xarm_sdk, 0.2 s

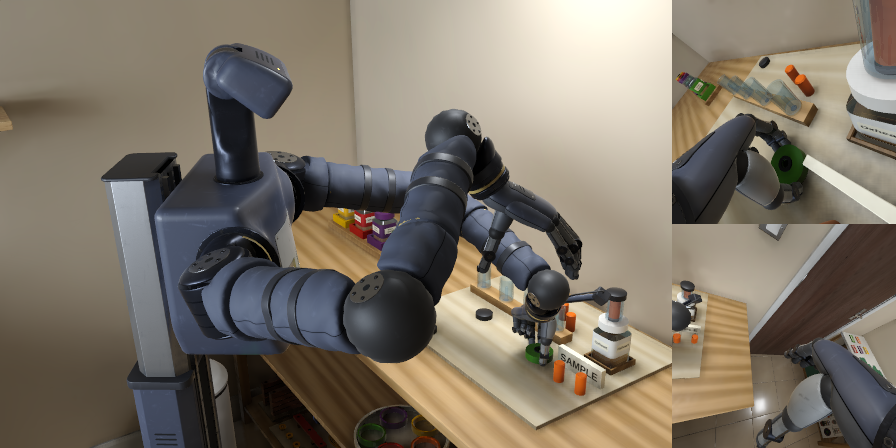R 486 -149 389, 0 0 -100, 100 0 0, 96, tips 15 -12 123, 21 106 124, 4 106 125, -13 107 122, -28 104 102. L 582 199 24, 0 0 -100, 3 -100 0, 47, tips 15 -15 124, 24 -76 125, 6 -77 125, -10 -41 63, -21 -39 57. Base. Camera 323 -1098 857, -10 92 -39, 99 9 -5
right.set_servo_cartesian([486.3, -148.9, 389.1, -180.0, 0.0, 90.0])
right.set_gripper_position(850)
right.move_thumb(14.9, -12.0, 123.1)
right.move_index(21.1, 105.6, 124.2)
right.move_middle(4.0, 106.3, 125.3)
right.move_ring(-12.5, 106.7, 121.6)
right.move_little(-28.1, 104.4, 102.2)
left.set_servo_cartesian([582.1, 199.3, 23.9, 180.0, -0.1, 2.0])
left.set_gripper_position(418)
left.move_thumb(15.2, -14.6, 124.3)
left.move_index(23.9, -76.5, 125.4)
left.move_middle(6.1, -77.1, 125.0)
left.move_ring(-9.6, -40.6, 62.8)
left.move_little(-20.9, -39.3, 56.6)
base.move(0.0, 0.0, 0.0)

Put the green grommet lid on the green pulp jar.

right.set_servo_cartesian([486.4, -148.6, 389.2, -180.0, 0.0, 90.0])
left.set_servo_cartesian([582.2, 199.7, 33.2, 180.0, -0.1, 2.2])
left.set_gripper_position(285)
left.move_thumb(18.0, -43.4, 118.5)
left.move_index(21.8, -59.5, 122.5)
left.move_middle(6.0, -61.1, 121.1)
left.move_ring(-9.6, -40.6, 60.7)
left.move_little(-20.5, -39.3, 55.0)
